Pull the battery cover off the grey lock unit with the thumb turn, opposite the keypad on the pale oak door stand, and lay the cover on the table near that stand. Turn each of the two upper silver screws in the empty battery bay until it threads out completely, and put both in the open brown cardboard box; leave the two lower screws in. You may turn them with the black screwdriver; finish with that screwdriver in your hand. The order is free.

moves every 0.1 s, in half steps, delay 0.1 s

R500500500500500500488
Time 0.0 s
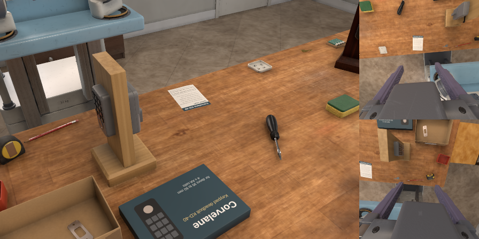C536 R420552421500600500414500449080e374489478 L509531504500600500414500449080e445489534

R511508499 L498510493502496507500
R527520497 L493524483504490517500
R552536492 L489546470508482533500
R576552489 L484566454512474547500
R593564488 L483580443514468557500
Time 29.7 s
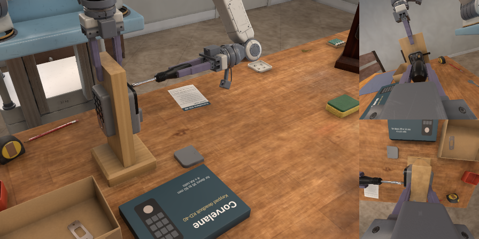C536 R465595419500600500414500449035e408505458 L500606446414500449450519584033e517546498

L481500489
L481500489505500504500
L484500488531500519500
R503512503 L486500488562500538500
L488500487587500552500
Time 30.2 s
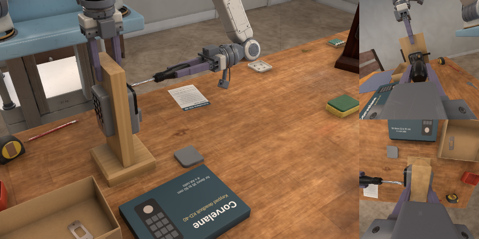C536 R464595419500600500415500448035e408505458 L500606446414500449449506586033e517546497

L488500487601500561500
L486502488605500565500
L486502488608500567500
L486502488610500569500
L486502488613500568500
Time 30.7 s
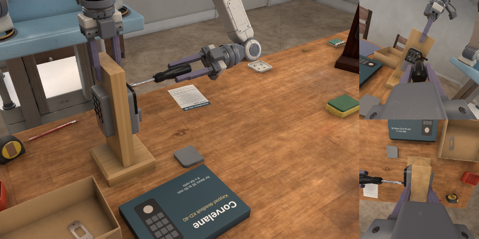C536 R464595419500600500415500448035e408505458 L500606445414501449461434565033e517546497

L485502490613500568500
R503512503 L485504490611500567500
L485504490610500569500
L485504490610500569500
L485502490610500569500
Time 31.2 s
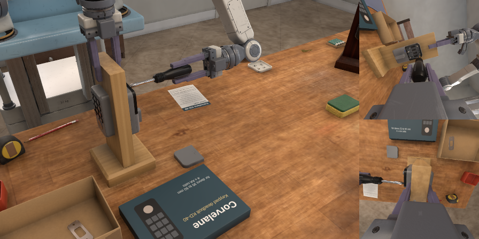C536 R464595419500600500415500448035e408505458 L500607445414501449499400501033e517547497

L485502493608500567500
L485502493608498567500
L485502493608498567500
L485500493614498570500
L487500491619498574500
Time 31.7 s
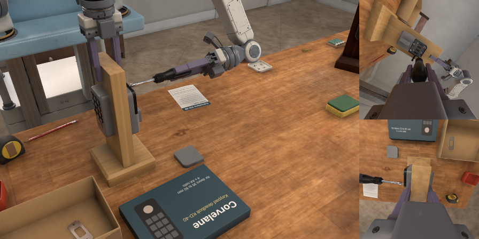C536 R464595419500600500415500448035e408505458 L500608445414501449537433436033e517547497

L488500492625498576500
L488500492626498577500
L488500495626498577500
L488500495626496577500
L490500494626496577500
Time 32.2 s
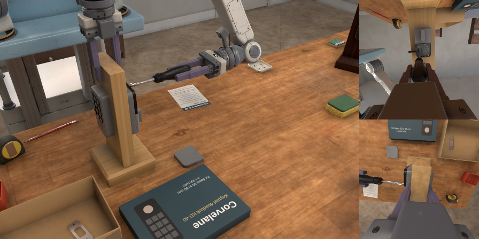C536 R464595419500600500415500448035e408505458 L499608446413501450549522416033e517547497

L491498495626496577500
L491498495627496576500
L492498493629496577500
L492498493629496577500
L494498495629496577500
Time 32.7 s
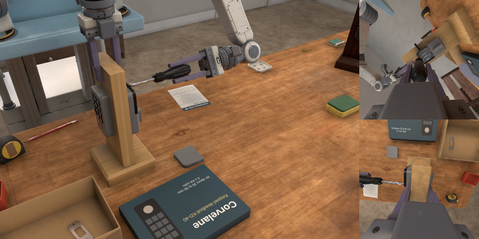C536 R464595419500600500415500448035e408505458 L499607446413500450518593469033e517547497

L495498493627496576500
L495498493629498574500
L498498493629498574500
L498498493621498571500
L497500495592498553500
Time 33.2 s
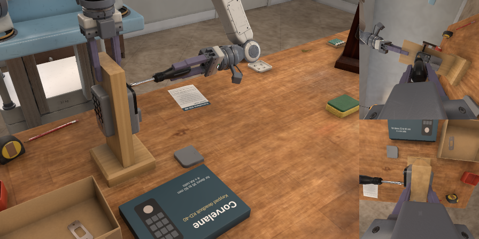C536 R464595419500600500415500448035e408505458 L499607446414499450471582549033e517547497

hold
hold
hold
hold
hold
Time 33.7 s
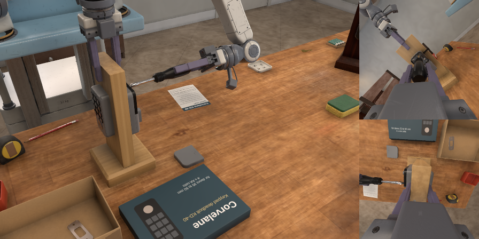C536 R464595419500600500415500448035e408505458 L499607446414499449460564566033e517547497

L501502498
L506502502494500495500
L507502504460498473500
L507504504418498448500
L505502504384500429500
L502502501368500420500
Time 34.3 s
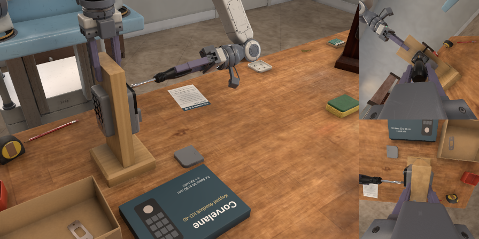C536 R464595419500600500415500448035e408505458 L500607446414500449472583548033e517546498

L501504498361502416500
L501504498358500417500
L501504498356502415500
L501502498356500415500
L503502497356500415500
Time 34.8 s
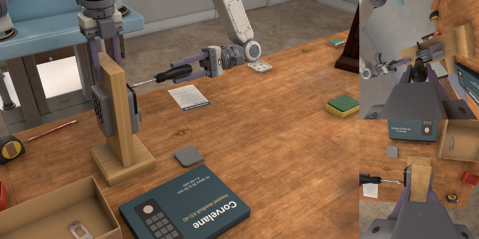C536 R464595419500600500415500448035e408505458 L500608446414500449524588460033e518547498

L503502497356500415500
L503500497358500414500
L503500497358500414500
L503500497358500414500
L503498497358500414500
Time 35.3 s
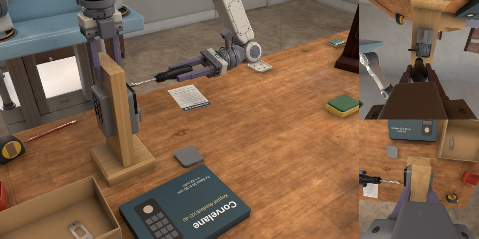C536 R464595419500600500415500448035e408505458 L501608446414500449551497414033e518548498

L503498497356500415500
L503496497356500415500
L501496498358500414500
L501496498358500414500
L500496500358500414500
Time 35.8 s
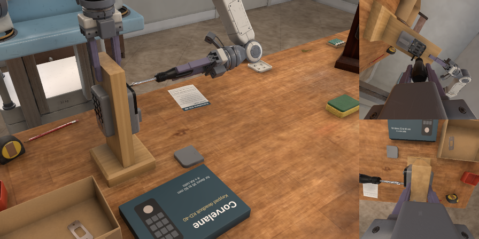C536 R464595419500600500415500448035e408505458 L501607445414500449521409464033e517548497

L500496500356500412500
L499496502356500412500
L499498502358500414500
L500498503358500414500
L500498503358500414500
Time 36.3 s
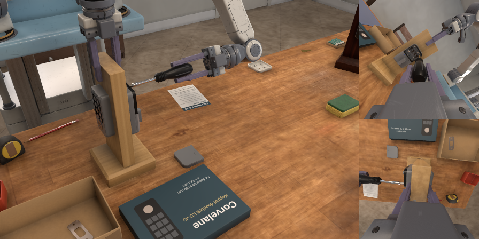C536 R464595419500600500415500448035e408505458 L501607446414500449467423554033e517547498

L500500503358500414500
L497500503364502419500
L491500498399502439500
L487500494447500470500
L488500492515500510500
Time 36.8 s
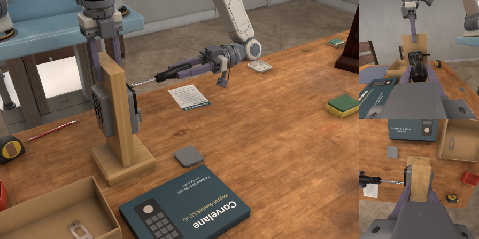C536 R464595419500600500415500448035e408505458 L500607446414500449449511585033e517546497

L495500493573500544500
L497500492613500568500
L498500493633500581500
L497502495642500586500
L497502495644500588500
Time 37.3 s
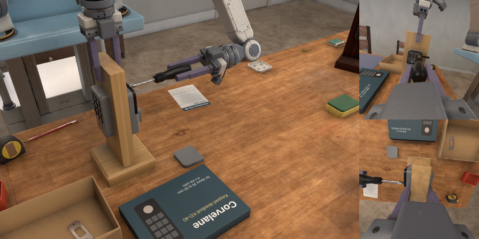C536 R464595419500600500415500448035e408505458 L500607445414500449455452575033e517546497

L497502495644500588500
L497502495645500589500
L495502496645500589500
L495504496645500589500
L494502498644500590500
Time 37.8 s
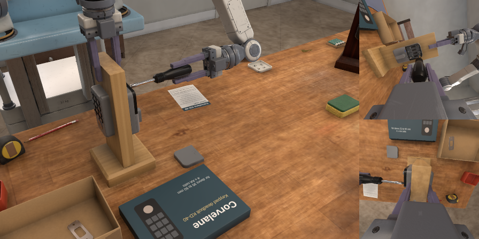C536 R464595419500600500415500448035e408505458 L500607445414501449501400496033e517547497

L494502498644500590500
L494502498644498590500
L494500498644498590500
L494500498644498590500
L494500498644498588500
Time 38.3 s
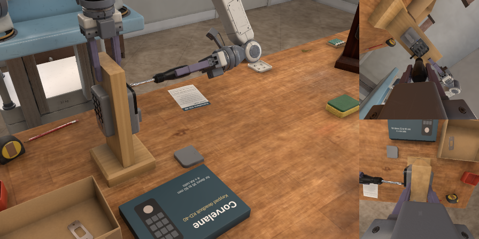C536 R464595419500600500415500448035e408505458 L500608445414501450546460421033e517547497

L494498498644496588500
L494498498644496588500
L494498498645496589500
L495498496647496587500
L494498495647496587500
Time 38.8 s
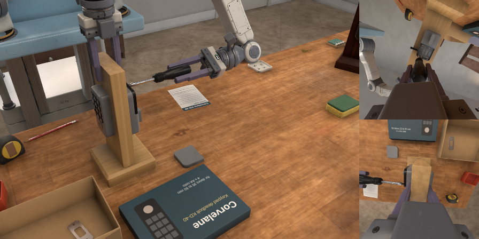C536 R464595419500600500415500448035e408505458 L499608446413500450538564434033e517547497

L494498495647496587500
L494498495646496584500
L495498493646496584500
L495498493646498584500
L497498492641498582500
